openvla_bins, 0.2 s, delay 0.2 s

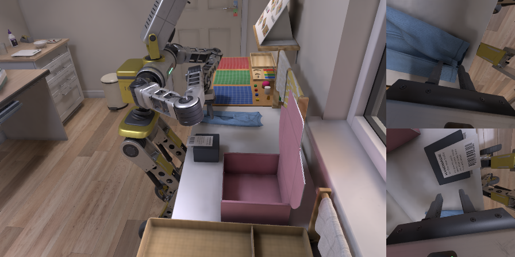R 60 -53 1253, 23 83 51, -95 9 29, 40. L 59 -88 1548, 7 80 60, -99 -4 17, 37. Base. Camera 810, -6 -83 -55

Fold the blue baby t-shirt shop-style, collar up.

128 128 128 128 128 128 93 128 129 129 128 128 128 85 128 128 128
